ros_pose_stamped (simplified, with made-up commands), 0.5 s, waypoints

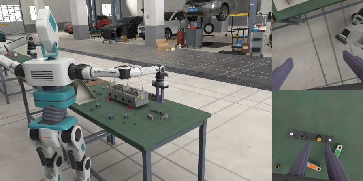R 265 -756 108, 0 1 -100, -59 -81 -1, 36. L 330 334 351, 0 0 -100, -71 -71 0, 128. Base. Camera -1467 -1002 763, 92 23 -30, 23 -97 -5
right_pose: {position: {x: 0.2654, y: -0.7563, z: 0.1084}, orientation: {x: -0.951, y: 0.310, z: 0.003, w: 0.006}}
right_gripper: {position: 0.0364}
left_pose: {position: {x: 0.3303, y: 0.3337, z: 0.3512}, orientation: {x: 0.924, y: -0.383, z: 0.001, w: 0.000}}
left_gripper: {position: 0.1280}
base: {forward: 0.0000, left: 0.0000, turn_left: 0.000}

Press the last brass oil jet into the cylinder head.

right_pose: {position: {x: 0.2665, y: -0.7641, z: 0.0650}, orientation: {x: -0.949, y: 0.316, z: -0.003, w: 0.000}}
right_gripper: {position: 0.0373}
left_pose: {position: {x: 0.3301, y: 0.3341, z: 0.3507}, orientation: {x: 0.925, y: -0.380, z: 0.000, w: 0.002}}
base: {forward: 0.0004, left: 0.0000, turn_left: 0.000}
